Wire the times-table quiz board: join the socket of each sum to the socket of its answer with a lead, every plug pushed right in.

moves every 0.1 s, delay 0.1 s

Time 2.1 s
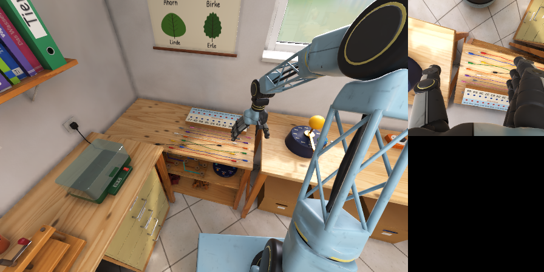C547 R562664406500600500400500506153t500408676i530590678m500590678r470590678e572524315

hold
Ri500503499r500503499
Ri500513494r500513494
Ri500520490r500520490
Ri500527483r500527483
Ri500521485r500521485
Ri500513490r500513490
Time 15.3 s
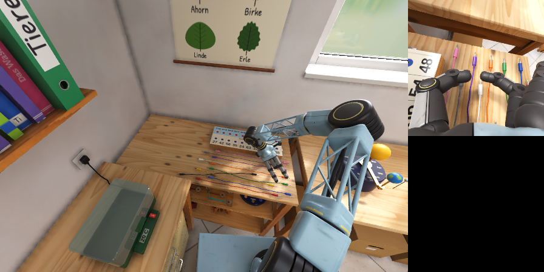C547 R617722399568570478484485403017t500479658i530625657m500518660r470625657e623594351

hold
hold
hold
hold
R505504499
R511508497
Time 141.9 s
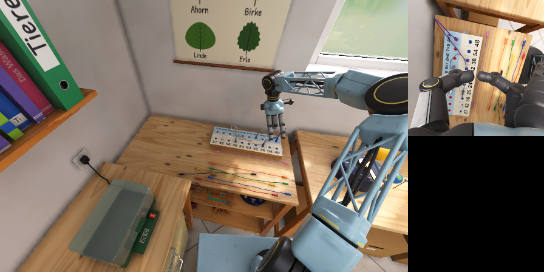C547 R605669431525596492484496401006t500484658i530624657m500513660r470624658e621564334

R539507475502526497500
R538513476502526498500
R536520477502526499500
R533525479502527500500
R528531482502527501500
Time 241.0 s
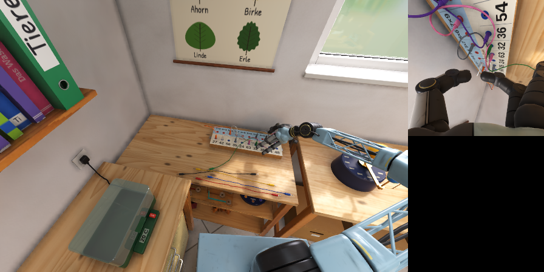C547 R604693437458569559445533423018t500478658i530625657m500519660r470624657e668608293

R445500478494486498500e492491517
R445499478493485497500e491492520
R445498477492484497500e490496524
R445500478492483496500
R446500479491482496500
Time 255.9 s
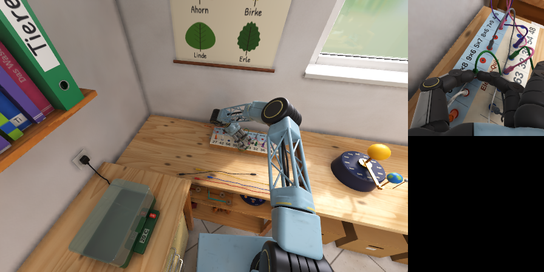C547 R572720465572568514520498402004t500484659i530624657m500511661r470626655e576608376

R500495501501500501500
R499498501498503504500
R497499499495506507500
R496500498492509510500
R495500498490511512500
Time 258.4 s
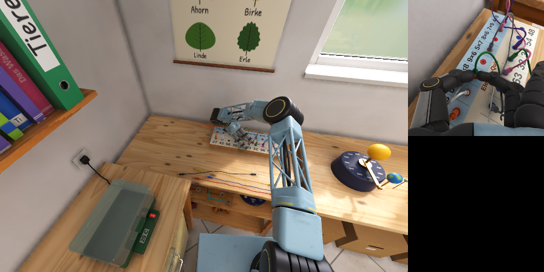C547 R572718465572568515521500402004t500484659i530624657m500511661r470626655e577606375

hold
R502501500
R504501500
R507501501
R509501502
R512501504
R514500504
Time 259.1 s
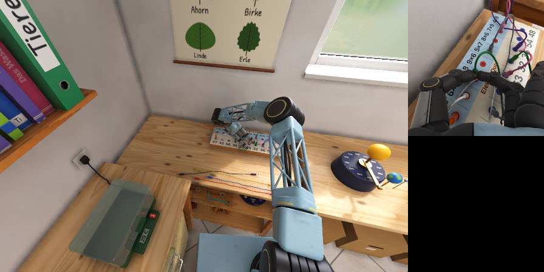C547 R574718465572568515521500402004t500484659i530624657m500511661r470626655e578607375

R515500505
R515499505
R515499505
R513500504
R508500502
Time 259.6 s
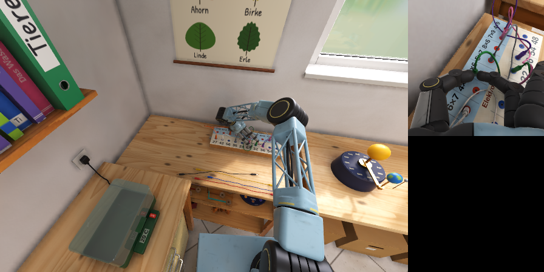C547 R582718468572568515520500402004t500484659i530624657m500511661r470626655e582607375

hold
R496499499
R492500497
R486499496
R483499494
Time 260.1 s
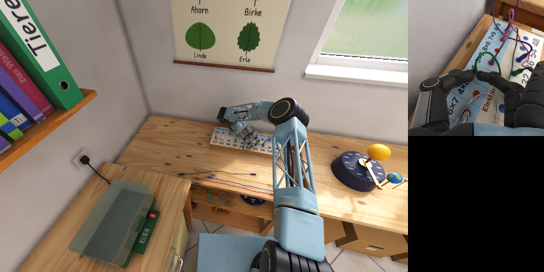C547 R582718468572568515521500402004t500484659i530624657m500511661r470626655e582607374

R482499494
R483500494
R482499494
R483499493
R487499493
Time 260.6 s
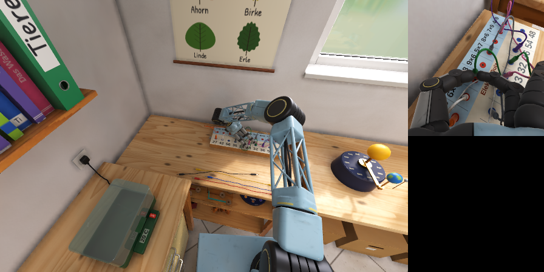C547 R573718465572568515521500402004t500484659i530624657m500511661r470626655e578606375

R493500493
R496500496
hold
R500500500
hold
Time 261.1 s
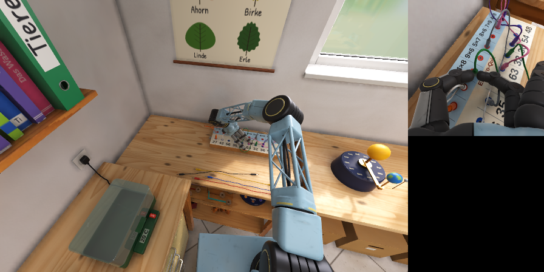C547 R569718462572568515521500402004t500484659i530624657m500511661r470626655e576605375

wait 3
R500495500
R501491501500501500500
R504491504498505502500
R507495507496510503500
R510498511495514504500
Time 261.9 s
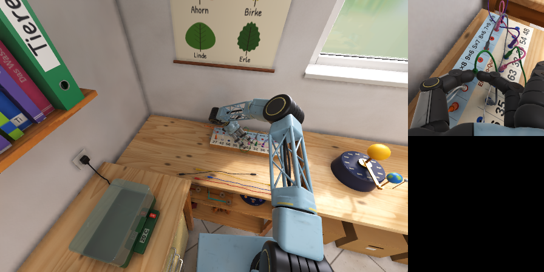C547 R570715463572569512518499402004t500484659i530624657m500511661r470626655e576604375

R511499511494515504500
R510501509494515504500
R508504508495514504500
R505507505497509502500
R502508501
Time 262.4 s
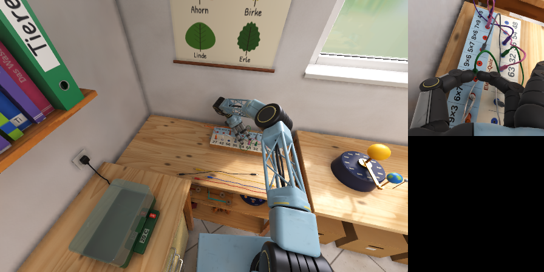C547 R575715467566574487492489401004t500484659i530624657m500511661r470626655e571618379

R500505499
hold
hold
R500500500
hold
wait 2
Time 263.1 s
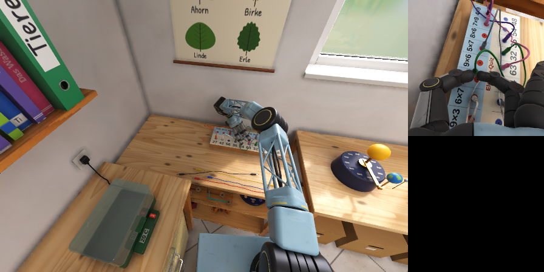C547 R575718468565574484490488401004t500484659i530624657m500511661r470626655e569621379

R498501499
R495501497
R492501495
R490500494
R490500494
R490500494
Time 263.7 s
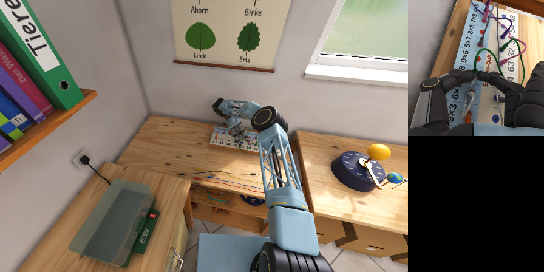C547 R572718466566574485490488401004t500484659i530624657m500511661r470626655e569621379

R491500494
R492499495
R493500496
R496501497
R501500500
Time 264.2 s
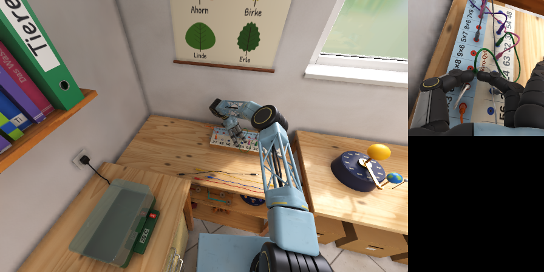C547 R568718463565574485490488401004t500484659i530624657m500511661r470626655e569619379

R505499503
R509500505
R512499507
R511498506
R508498505
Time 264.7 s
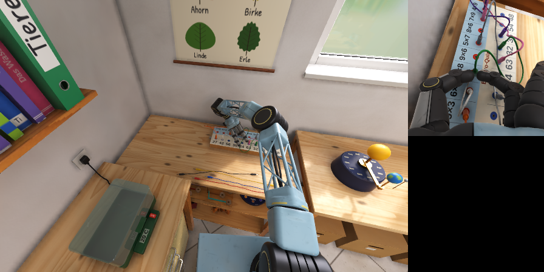C547 R572718465565574484489488401004t500484659i530624657m500511661r470626655e569620379

R504499503
hold
hold
hold
hold
hold
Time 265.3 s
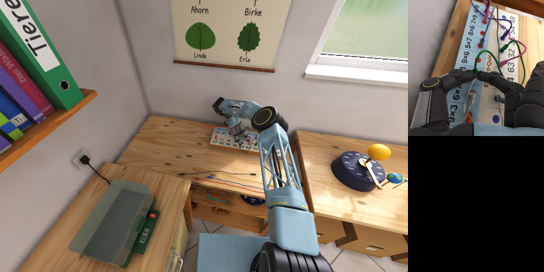C547 R573717466565574484490488401004t500484659i530624657m500511661r470626655e569620379

hold
R499495498
R499490497
R501488499
R505491503
R509496508
R511499510
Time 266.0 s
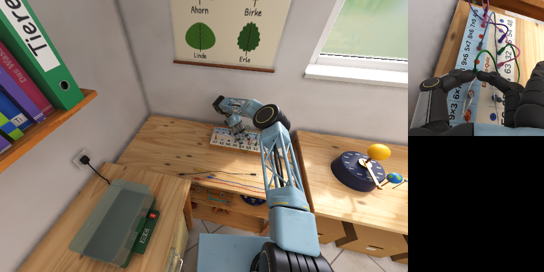C547 R574713466565574485490488401004t500484659i530624657m500511661r470626655e570617379

R510504509
R508508508
R505510505
R501510501
R496507497
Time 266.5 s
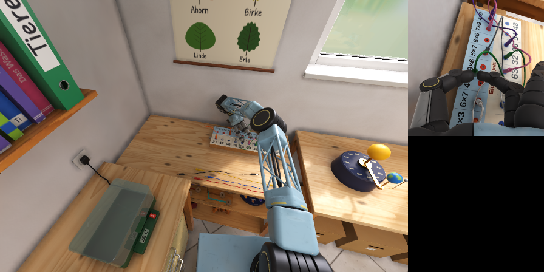C547 R578716470565574484489488401004t500484659i530624657m500511661r470626655e568623379

R493502494
R491500492
R492500492
R493500493
R494500494
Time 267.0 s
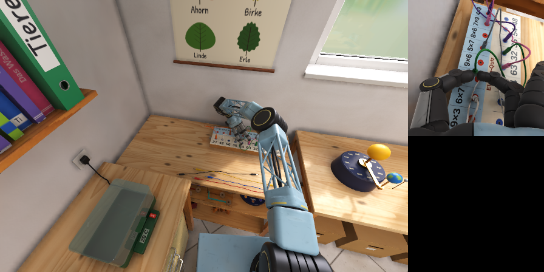C547 R575718468566574485490489401004t500484659i530624657m500511661r470626655e569621379

hold
hold
hold
hold
hold
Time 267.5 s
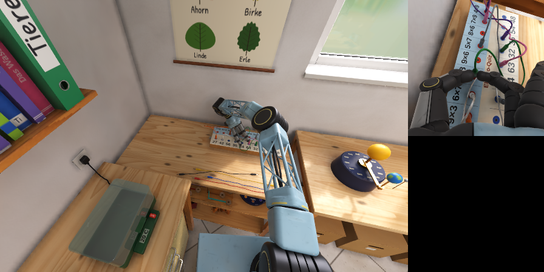C547 R573718466565574484490488401004t500484659i530624657m500511661r470626655e569620379

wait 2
R498495498
R497492495
R496493490
R497498486
R498502485
R500504487
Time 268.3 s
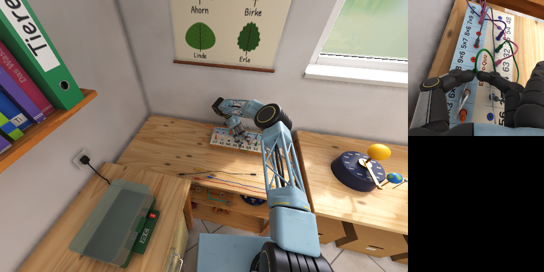C547 R572716462566574485490489401004t500484659i530624657m500511661r470626655e572616378

R501505490
R501506493
R501503492
R502501488
R503499486
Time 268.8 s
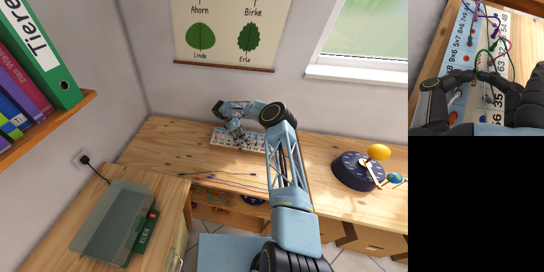C547 R572718457566574485490489401004t500484659i530624657m500511661r470626655e575614377

R503500486
R502500486
R501500486e510495497
hold
hold
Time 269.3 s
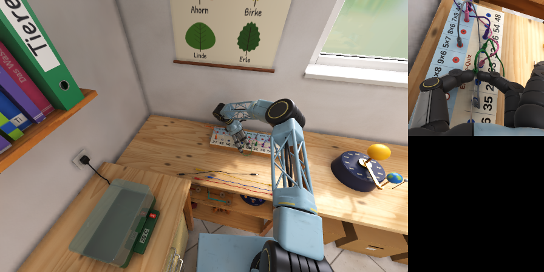C547 R573718450566574485490489401004t500484659i530624657m500511661r470626655e581609375

R499500504
R499500508
R498500512
R498499514
R497499515
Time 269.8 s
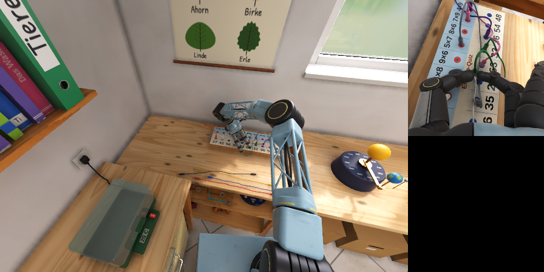C547 R573718452565574484490488401004t500484659i530624657m500511661r470626655e579611376

R497497515
R499495514
R501493514
R502495515
R502498516
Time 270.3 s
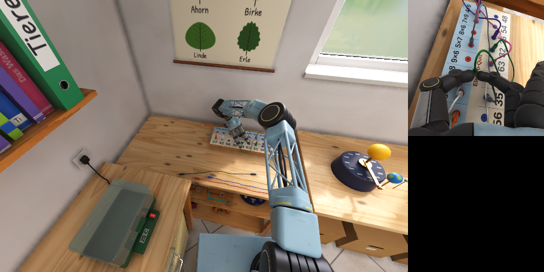C547 R572716459565574484489488401004t500484659i530624657m500511661r470626655e574615378

R502503513
R502505510
hold
hold
R500500500
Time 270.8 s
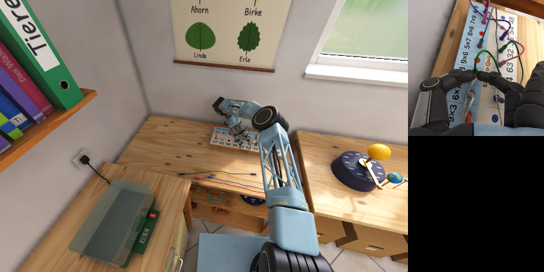C547 R573717466565574484489488401004t500484659i530624657m500511661r470626655e569620379

R500500500
hold
hold
hold
hold
R500500500501500499500
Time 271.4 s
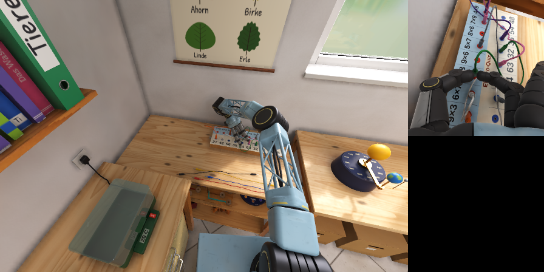C547 R573717466565574484490488401004t500484659i530624657m500511661r470626655e570620379

R499500499502499498500
R499500499502498497500
R499499499503498496500
R499500499503499496500
R498500499503499496500
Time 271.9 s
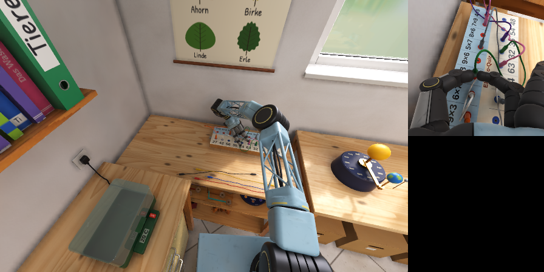C547 R573717466569571489491493401004t500484659i530624657m500511661r470626655e569618379

R499500499503499496500
R498500499503498496500
R499501499
R499503499
R500503500
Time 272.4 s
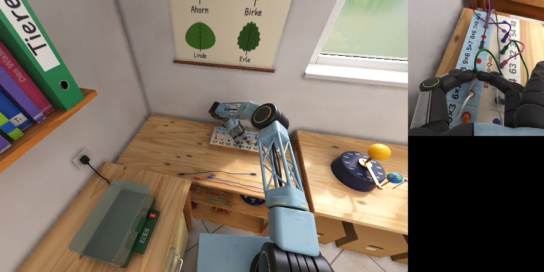C547 R572717465573568493493497400004t500484659i530624657m500511661r470626655e568616379

R500503500
R500503500500500499500
R500503500
R500503500
R500502499
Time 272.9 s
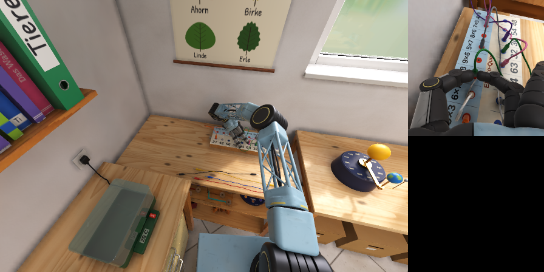C547 R572719465574567493493497400004t500484659i530624657m500511661r470626655e567618379

R500502499
R500502499
R500502499
R500502499
R500503499
R500504499
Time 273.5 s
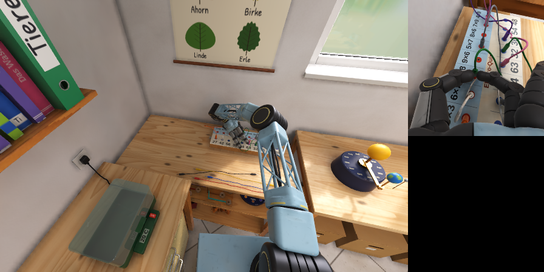C547 R572719465574567493493497400004t500484659i530624657m500511661r470626655e568618379

R500505499
R500505499
R500505499
hold
hold
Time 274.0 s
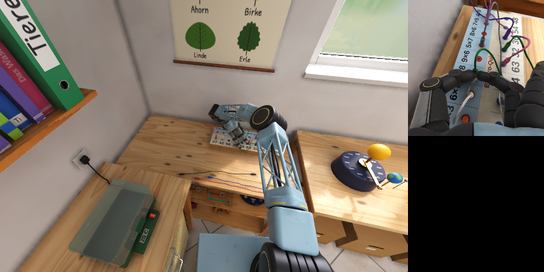C547 R572721465574567493493497400004t500484659i530624657m500511661r470626655e567619379

hold
Rt500500499i500501499m500503499r500499502
Rt500496499m500507498
Rt500495499m500509498
Rm500508499
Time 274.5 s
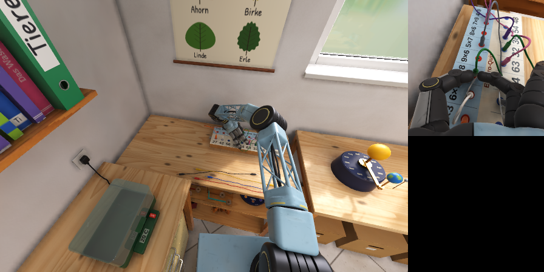C547 R572721465574567493493497400009t500483658i530624658m500515659r470626656e567619379

Rt500498500m500505500
Rm500503500r500499501
R501498500500500501500
R503494499498499502500m500500501
R506491499497499503500m500499501
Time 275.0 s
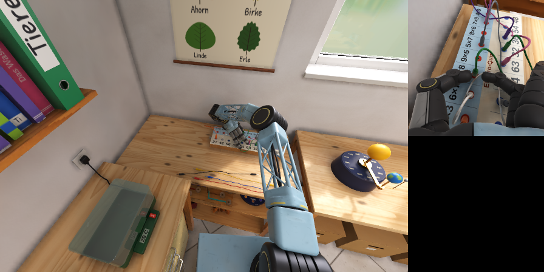C547 R572721465573568493493497400019t500480658i530624658m500521659r470625657e568619379

R507491499496499504500m500497501
R506493500497499503500m500497500
hold
hold
Rm500499500
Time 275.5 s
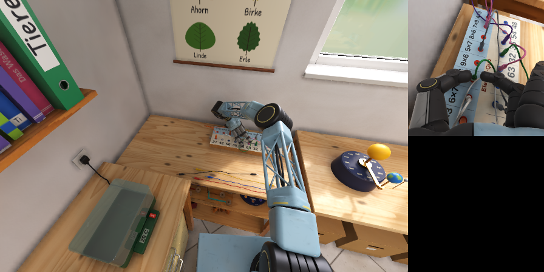C547 R574718465570571491496492400016t500479658i530624658m500519660r470625657e571616378

hold
Rt500503500i500501499m500497500
Rt500505500m500495500
Rm500495500
Rt500504500m500495500
Rt500504500m500495500
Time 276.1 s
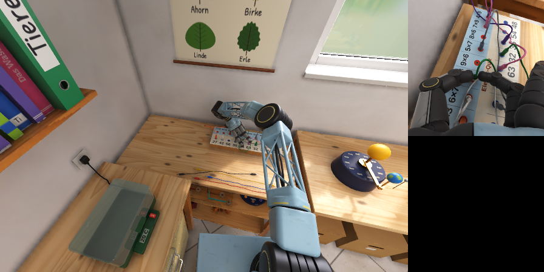C547 R574718465570570491495492400007t500484658i530623659m500513660r470625657e571616378

Rt500499500m500495500
Rt500504497i500500499m500493496r500498501
Rt500510494i500497503m500485491r500495504
Rt500515491i500494505m500480486r500493506
Ri500493506r500492506
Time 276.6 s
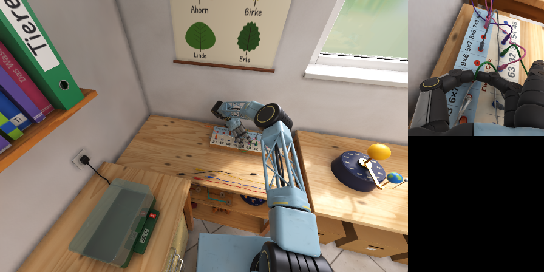C547 R575718465570570491495492400001t500485658i530619662m500509659r470621660e571616378

R499501500t500515491i500492506m500479486r500492506
R499503500i500493505r500492506
R500506500i500496503r500492505
R500508499r500492505
R500510499i500500499r500492505
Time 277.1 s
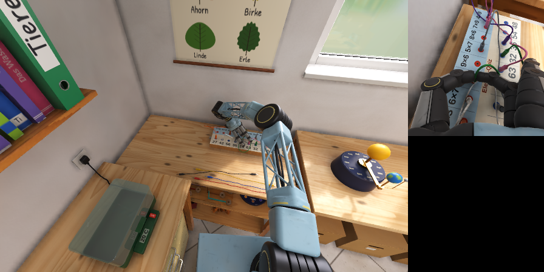C547 R575718465571570491495492400000t500487657i530608671m500508658r470608669e571617379

R500512499r500492505
R500513499i500499500r500493504
R500514498i500493504m500480488r500496502
hold
R499513498i500493504r500498501
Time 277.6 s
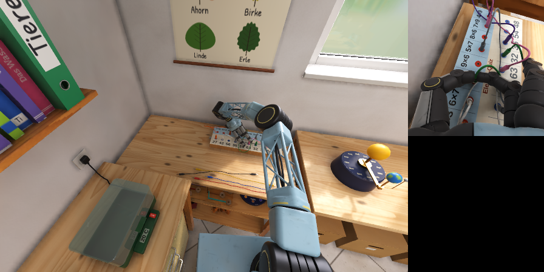C547 R576719466570571491495493400000t500488656i530604672m500508657r470599675e572617379

hold
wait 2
R499505499m500480489
R500501500t500508496i500505497m500487493r500505497
R501500500t500499500i500515491m500500499r500515491
R499498500t500492502i500516490m500510502r500521486
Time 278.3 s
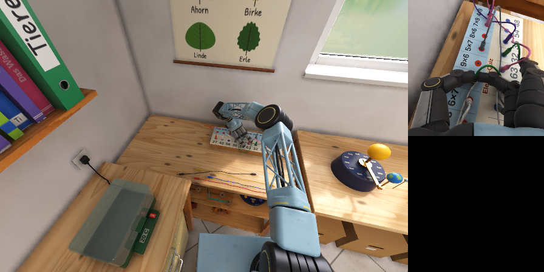C547 R576720465569571491496492400000t500487656i530600674m500508658r470600674e572618378

R493493500500500499500t500491502i500515489m500511502r500520485
R487485501t500492501i500511491m500510502r500516486
R483471501500500501500t500497500i500509492m500504501r500508493
R483460501500500504500r500502499
R485454500501500513500m500499500
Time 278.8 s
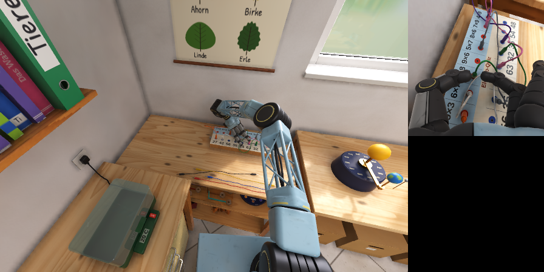C547 R571713465570571491496491400018t500478658i530622659m500520660r470626655e570614378

R487453500501501521500
R487455500501501526500
R484458500500500528500
R482457499500500527500e540482483
R484456494500500524500
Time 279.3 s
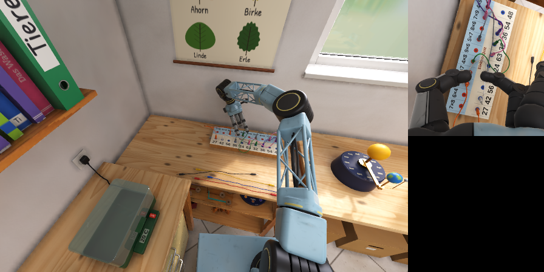C547 R562690465541591492499492400017t500479658i530624657m500519660r470624658e584597371

R492463481500499514500
R502474466499498503500
R511487453497497494500
R518496446496497490500
R521501444497498487500
